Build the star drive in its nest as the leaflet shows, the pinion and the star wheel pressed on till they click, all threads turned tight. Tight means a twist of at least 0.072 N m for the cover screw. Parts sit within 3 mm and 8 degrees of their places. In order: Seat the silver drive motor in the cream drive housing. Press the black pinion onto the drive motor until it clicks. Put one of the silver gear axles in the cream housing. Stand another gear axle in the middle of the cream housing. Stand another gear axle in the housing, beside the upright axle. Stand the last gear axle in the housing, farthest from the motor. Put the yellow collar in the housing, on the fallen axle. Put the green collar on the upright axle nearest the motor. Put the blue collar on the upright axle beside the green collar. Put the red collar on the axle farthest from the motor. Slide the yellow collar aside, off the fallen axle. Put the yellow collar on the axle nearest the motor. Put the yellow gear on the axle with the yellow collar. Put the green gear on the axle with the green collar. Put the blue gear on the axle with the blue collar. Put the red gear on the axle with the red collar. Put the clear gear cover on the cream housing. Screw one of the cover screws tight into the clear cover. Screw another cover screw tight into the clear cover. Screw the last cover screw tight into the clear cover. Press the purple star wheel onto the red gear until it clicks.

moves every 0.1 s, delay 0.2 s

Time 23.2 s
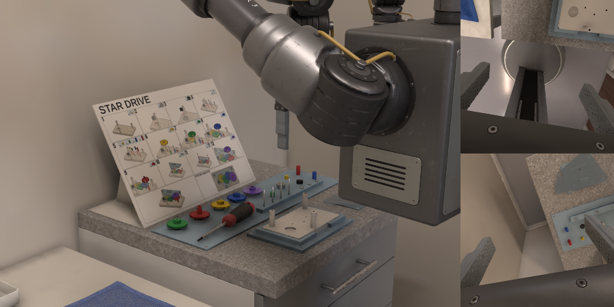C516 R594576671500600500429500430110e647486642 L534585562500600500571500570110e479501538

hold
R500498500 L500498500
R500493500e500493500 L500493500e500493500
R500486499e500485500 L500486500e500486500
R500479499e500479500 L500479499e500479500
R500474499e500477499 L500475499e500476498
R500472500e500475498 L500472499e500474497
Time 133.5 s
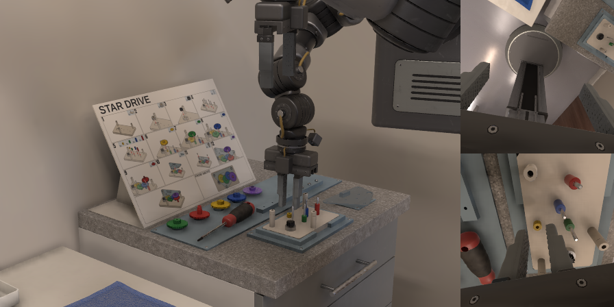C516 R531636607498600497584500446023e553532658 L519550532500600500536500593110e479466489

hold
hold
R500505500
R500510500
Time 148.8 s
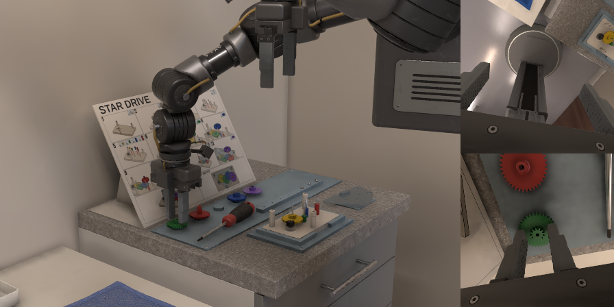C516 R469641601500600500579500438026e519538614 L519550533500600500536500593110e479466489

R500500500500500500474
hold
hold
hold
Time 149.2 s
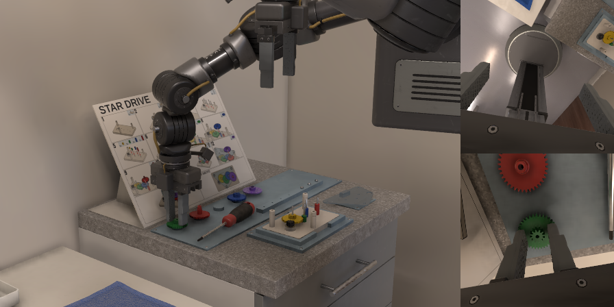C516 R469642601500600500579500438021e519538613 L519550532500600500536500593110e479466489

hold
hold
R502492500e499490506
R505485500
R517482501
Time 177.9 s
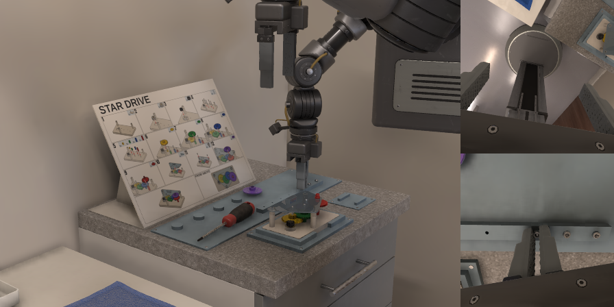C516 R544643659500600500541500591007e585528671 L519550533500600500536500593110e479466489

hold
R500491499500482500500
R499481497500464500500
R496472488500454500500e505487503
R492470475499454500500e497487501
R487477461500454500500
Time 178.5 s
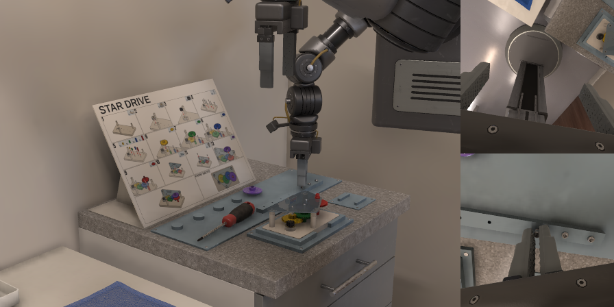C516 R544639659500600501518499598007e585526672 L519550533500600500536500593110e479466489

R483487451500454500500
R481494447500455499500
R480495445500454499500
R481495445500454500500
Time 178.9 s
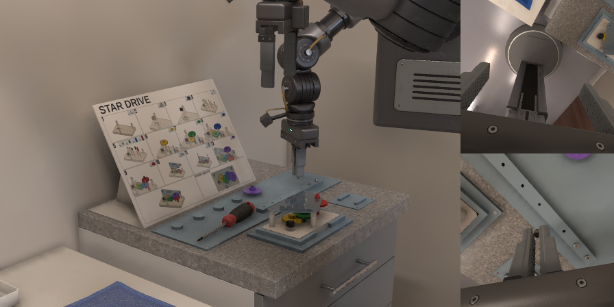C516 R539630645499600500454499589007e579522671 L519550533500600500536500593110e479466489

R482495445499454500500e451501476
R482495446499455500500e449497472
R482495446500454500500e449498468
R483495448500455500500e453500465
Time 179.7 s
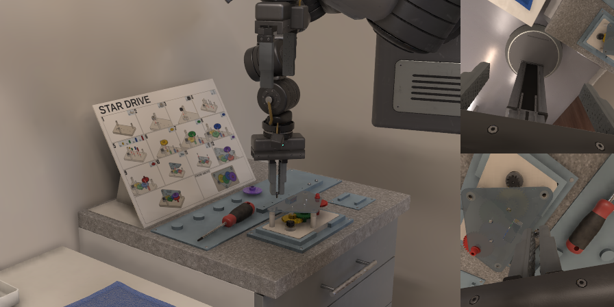C516 R523626602500600500402500478007e540522650 L519550532500600500536500593110e479466489

R499499496
hold
hold
R501507498
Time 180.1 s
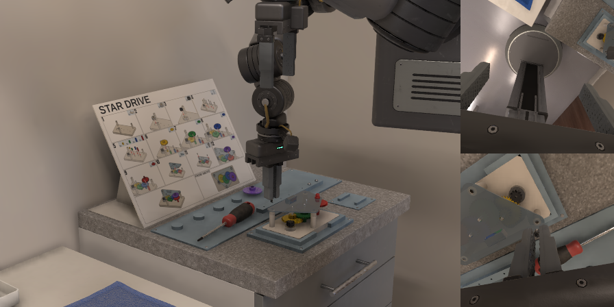C516 R521625595500600500419500441007e534521644 L519550532500600500536500593110e478466489

R501512497
R501513498
R500510499
R500506500
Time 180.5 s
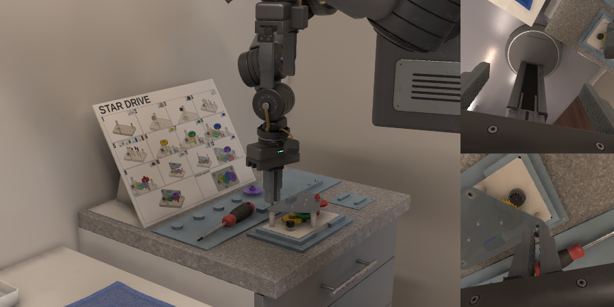C516 R521628594500600500419500441007e534523643 L519550532500600500536500593110e478466489

hold
hold
hold
hold
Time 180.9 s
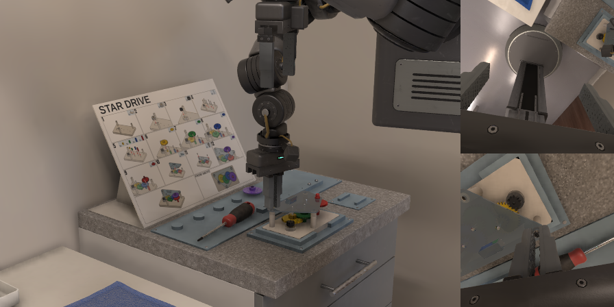C516 R521630594500600500419500441007e534526642 L519550533500600500536500593110e478466489

R500500500500524500500
R500500500500549500500
R500500500500562500500
R501500500500562500500e504506503
R501500500500562500500
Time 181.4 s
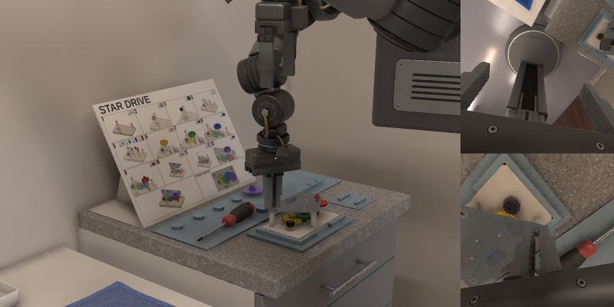C516 R521630594500600500404500470007e535527643 L519550533500600500536500593110e478466489

R500500500500562500500
R500500499500563501500
R500500499500563501500
R500500499500563500500e504508502
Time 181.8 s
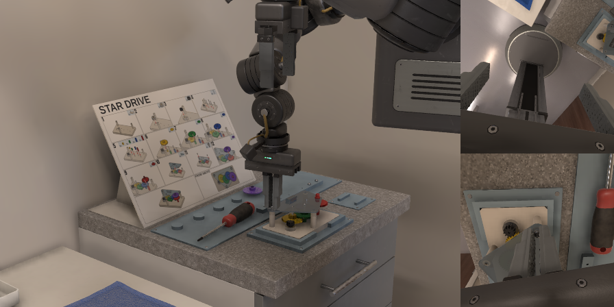C516 R521630594500600500417500555007e537530644 L519550532500600500536500593110e478466489

R500500500500563500500
R500500500500563500500e503506501
R500500499500563500500
R500500499500562500500
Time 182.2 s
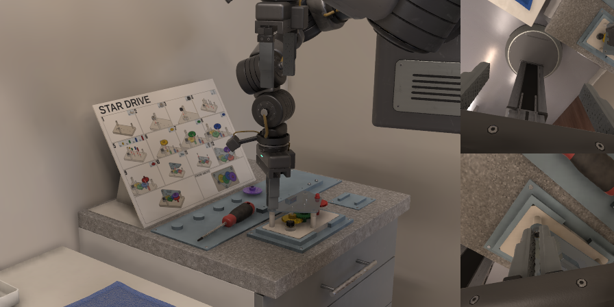C516 R521631594500600500491500600007e539534645 L519550533500600500536500593110e479466489

R500500499500563500500
R500500499500563500500e503504502
R500500499500563500500e498495500
R500500500500563500500
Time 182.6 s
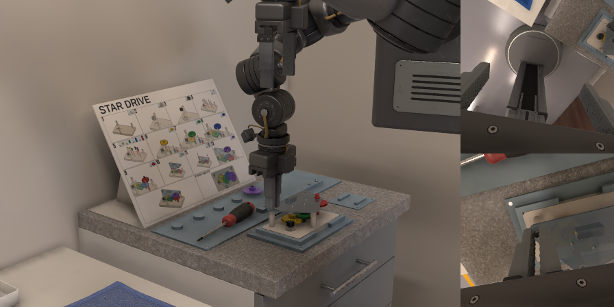C516 R521631594500600500572500570007e540537646 L519550533500600500536500593110e479466488

R500500500500563500500e501502500
R500500500500562500500e501503500
R500500500500563500500e497495499
R500500500500562500500
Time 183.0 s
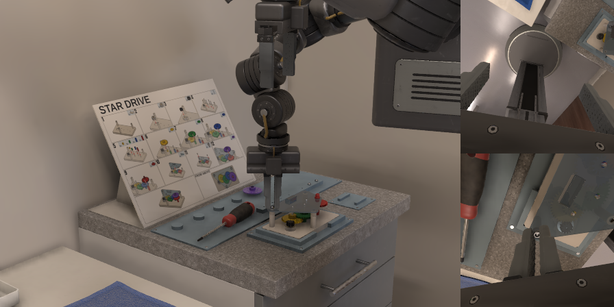C516 R521631594500600500599500488007e540537646 L519550532500600500536500593110e478466489

R500500500500563500500e501502500
R500500500500563500500
R500500500500559500510
R500500500500538500506
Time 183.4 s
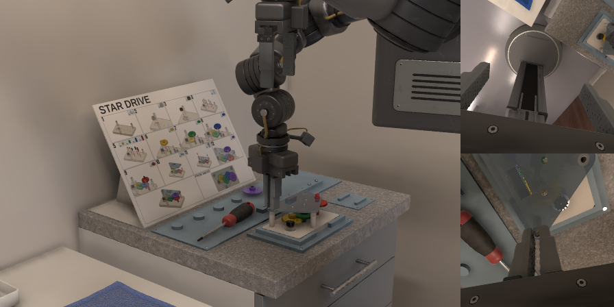C516 R521631594500600500553500415007e540537646 L519550532500600500536500593110e479466489

R500500499500515500500
hold
R500500500500496500500
R500500500500475500500e498495500
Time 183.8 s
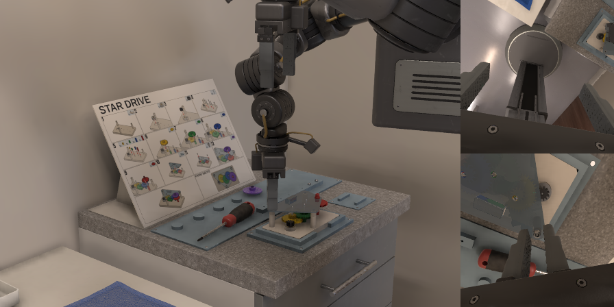C516 R521631594500600500499500400013e541539646 L519550533500600500536500593110e479466489

R500500500500452500500
R500500500500440500500
R501500500500438500500e496492499
R500499500500437500500
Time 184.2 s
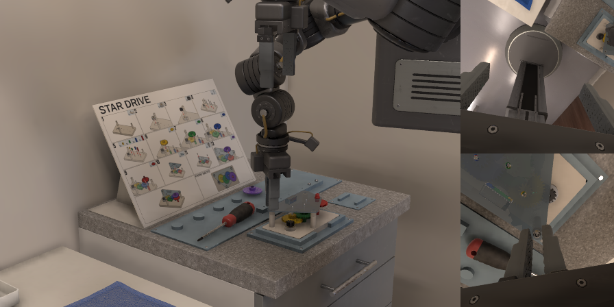C516 R521631594500600500532500405013e541537646 L519550533500600500536500593110e478466489

R500499500500437500500
R500500500500437500500e496492499
R500500500500437500500
R500500500500437500500
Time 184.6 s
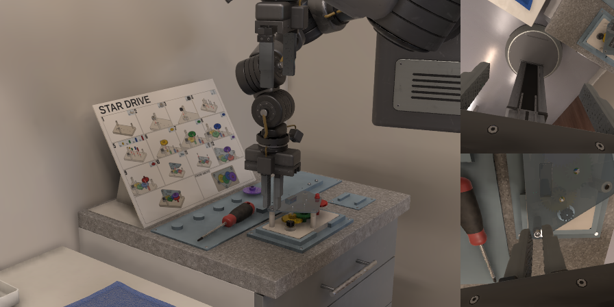C516 R521631594500600500594500465013e539535645 L519550532500600500536500593110e478466489

R501500499500438500500e495492498
R500499500500437500500
R500499500500437500500
R500500500500438500500e496492498
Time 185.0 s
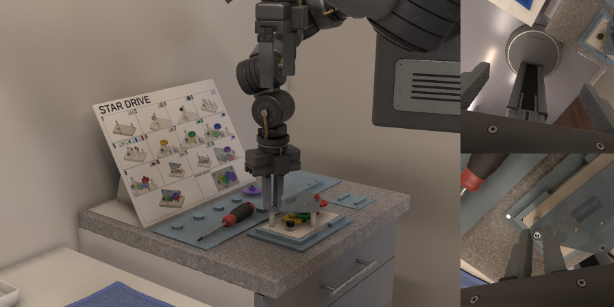C516 R521631594500600500586500551013e537531645 L519550533500600500536500593110e479466489

R500500500500437500500
R500500500500438500500
R500500500500438500500e495491496
R500500500500437500500
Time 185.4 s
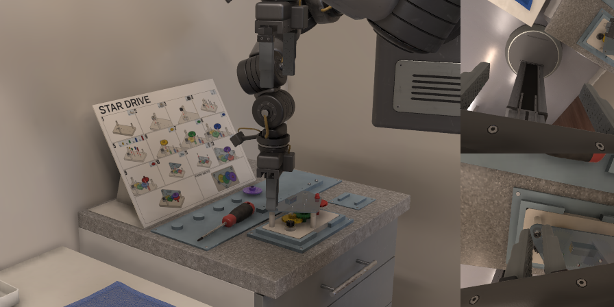C516 R521631594500600500514500599013e535528643 L519550533500600500536500593110e479466488

R500500500500437500500
R501500500500437500500e501501501
R501499500500438500500
R501500500500437500500
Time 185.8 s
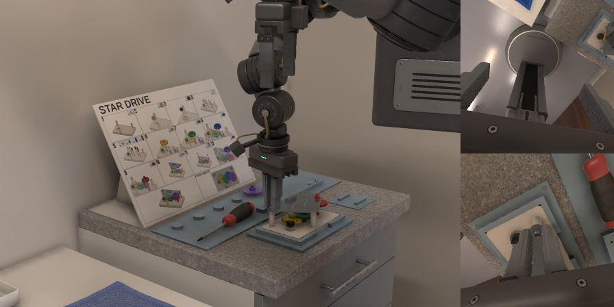C516 R521631594500600500432500573013e533525642 L519550532500600500536500593110e478466489

R499499500500437500500e499498499
R500500500500437499500e501502501
R500500500500441499487
R500500500500462500500
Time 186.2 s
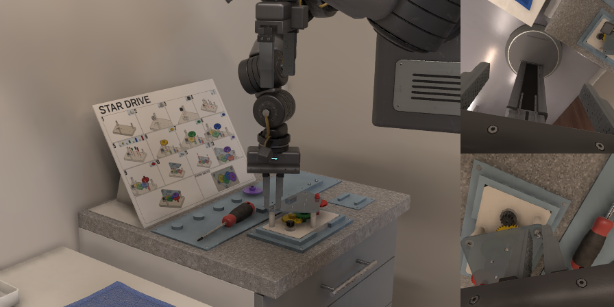C516 R521631594500600500400500493013e533524642 L519550533500600500536500593110e479466489

hold
hold
R500500500500500500500
hold
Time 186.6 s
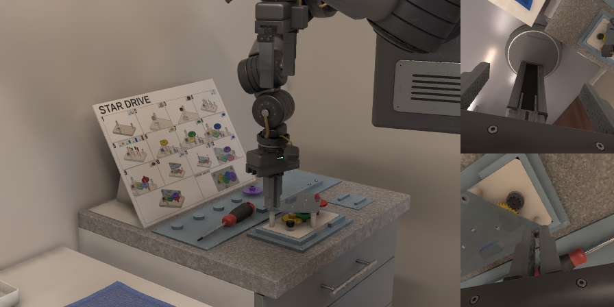C516 R521631594500600500419500441007e533524642 L519550533500600500536500593110e479466488

hold
R500500500500525500500
R500500500500550500500
R500500500500562500500
R500500500500562500500
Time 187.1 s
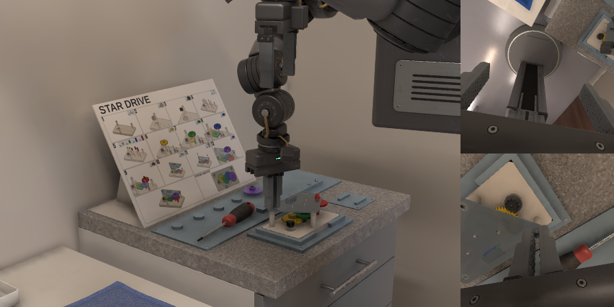C516 R521631594500600500408500461007e533525642 L519550532500600500536500593110e479466488

R500500500500562500500e504507502
R500500500500562500500
R500500500500563500500
R500500500500564500500
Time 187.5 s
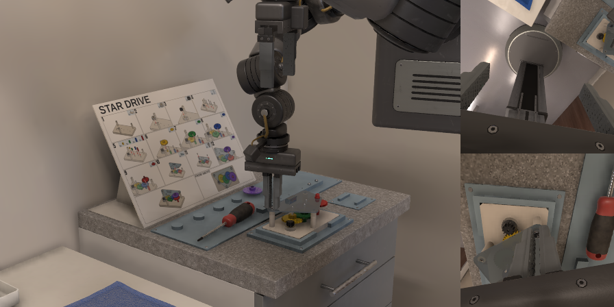C516 R521631594500600500411500546007e536529644 L519550533500600500536500593110e479466489

R500500499500562500500e503507501
R500500499500562500500
R500500499500563500500
R500500500500563500500
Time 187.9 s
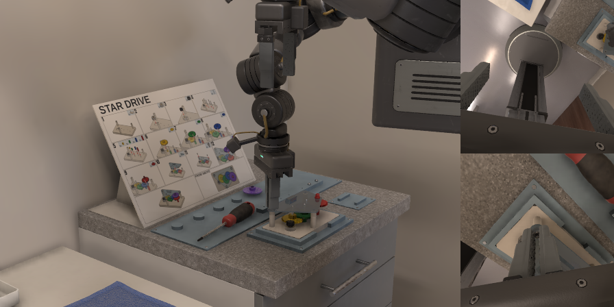C516 R521631594500600500480500598007e538532645 L519550533500600500536500593110e479466489

R500500500500563500500e503505501
R500500500500563500500
R500500500500563500500
R501500499500563500500
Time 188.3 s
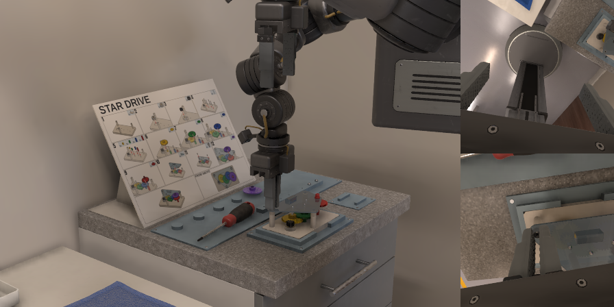C516 R521631594500600500563500577007e539535646 L519550533500600500536500593110e479466489

R501500499500562500500e499499499
R500500500500562500500e496494498
R500500500500562500500
R500500500500563500500
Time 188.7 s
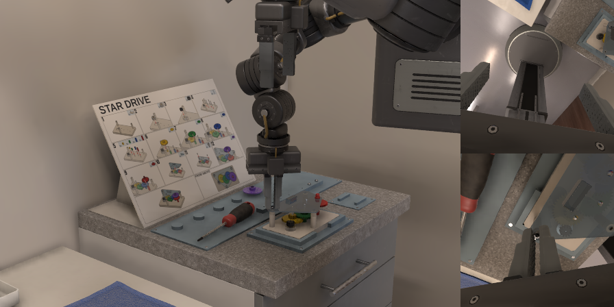C516 R521631594500600500600500499007e540537646 L519550533500600500536500593110e478466489

R500500500500563500500e500499501
R500500500500563500500e497495499
R500500500500562500500
R500500499500559500510
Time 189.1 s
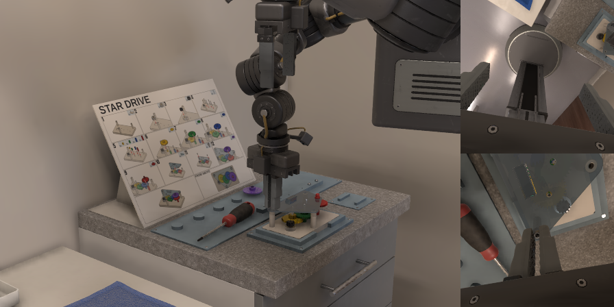C516 R521631594500600500562500422007e540537646 L519550533500600500536500593110e479466489

R500500499500538500506
R500500500500515500500
hold
R500500500500496500500e498496500
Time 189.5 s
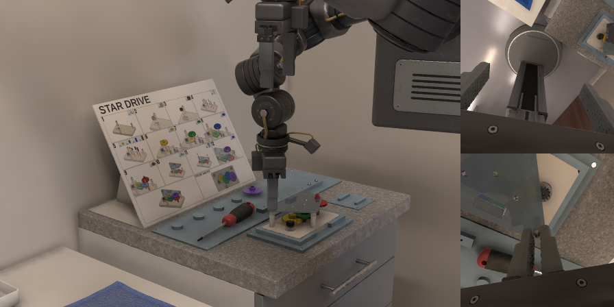C516 R521631594500600500500500400013e541538646 L519550533500600500536500593110e479466489

R500500499500475500500e497494500
R500500499500452500500
R500500500500440500500
R500499500500438500500e496491500
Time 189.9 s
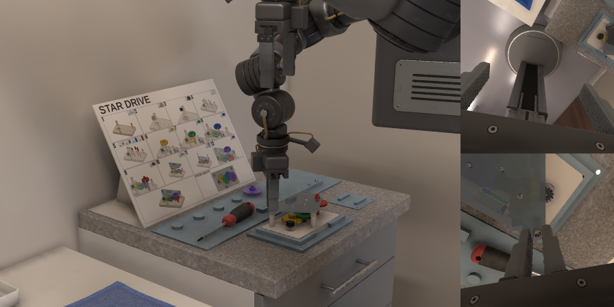C516 R521631594500600500522500402013e540537646 L519550533500600500536500593110e479466489

R500499500500438500500
R500500500500438500500
R500500500500438500500e496492499
R500500500500437500500
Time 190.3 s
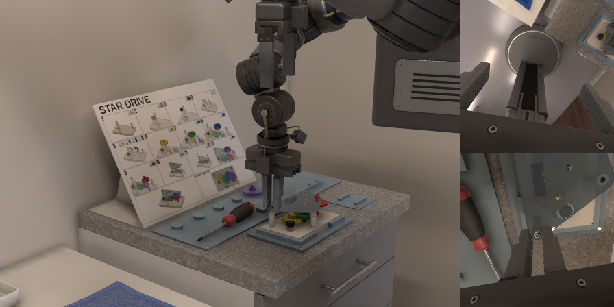C516 R521631594500600500589500455013e539534645 L519550533500600500536500593110e478466489

R500500500500437500500
R501500500500437500500e495490498
R500499500500437500500
R500499500500437500500
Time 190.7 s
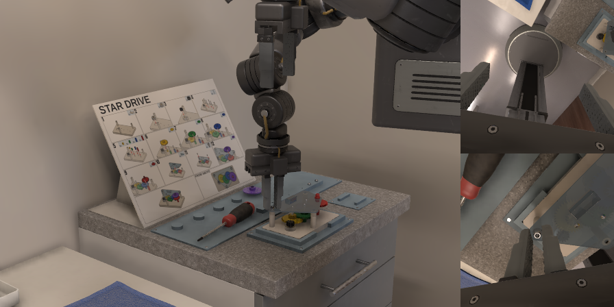C516 R521631594500600500591500541013e537532645 L519550533500600500536500593110e479466489

R500500500500438500500
R500500499500437500500e494490496
R500500500500437500500
R500499500500437500500
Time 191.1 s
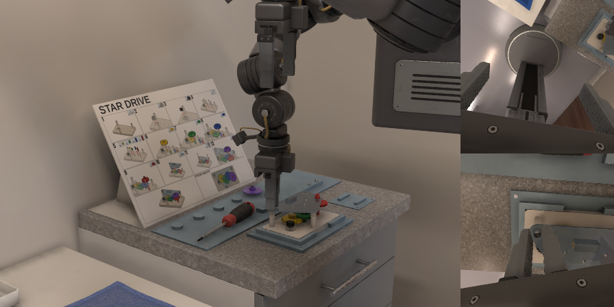C516 R521631594500600500526500597013e535528644 L519550532500600500536500593110e479466489

R501500500500437500500
R500500500500438500500e500500500
R500500500500438500500
R500500500500437500500
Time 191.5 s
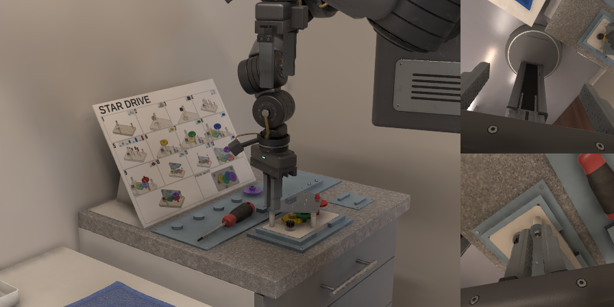C516 R521631594500600500440500580013e533525642 L519550532500600500536500593110e478466489

R500499500500437500500e501502500
R500500500500438500500
R500500500500437500500
R500500500500441500487
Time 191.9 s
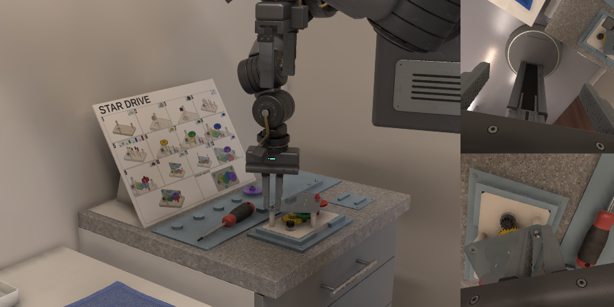C516 R521631594500600500400500504013e533524642 L519550532500600500536500593110e479466489

R500500500500462500500
R500500500500485500500
hold
hold
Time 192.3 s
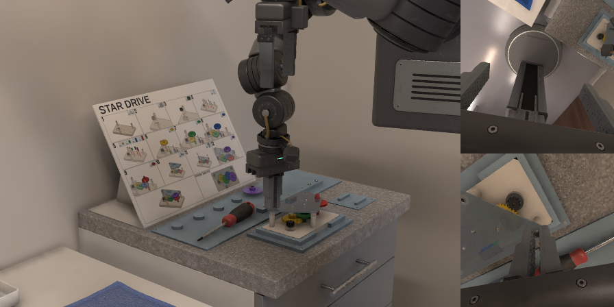C516 R521631594500600500419500442007e532523641 L519550532500600500536500593110e479466489

hold
R500500500500525500500
R500500500500550500500
R500500500500562500500
R500500500500562500500
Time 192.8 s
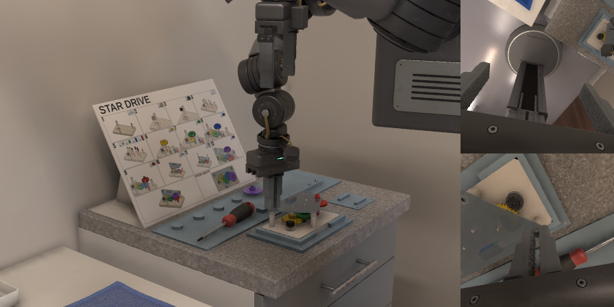C516 R521631594500600500413500450007e533524642 L519550532500600500536500593110e479466489

R500500500500563500500e504507503
R500500500500563500500
R500500499500563500500
R500500499500563500500
